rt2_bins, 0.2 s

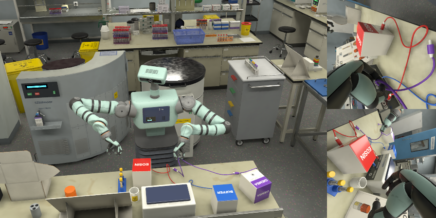R 418 -300 252, 45 -16 -88, 34 94 0, 19, tips 14 17 90, 14 62 92, 5 36 62. L 405 116 153, 54 22 -81, -15 98 16, 0, tips 13 -37 91, 16 -42 92, 6 -38 52. Base. Camera 1918 -198 1427, -86 12 -50, 14 99 -1

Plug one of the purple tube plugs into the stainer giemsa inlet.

0 128 128 128 128 128 128 195 128 128 128 128 128 128 128 128 128 131 109 110 126 134 126 255 128 128 128 128 128 128 128 128 128 128 128 128
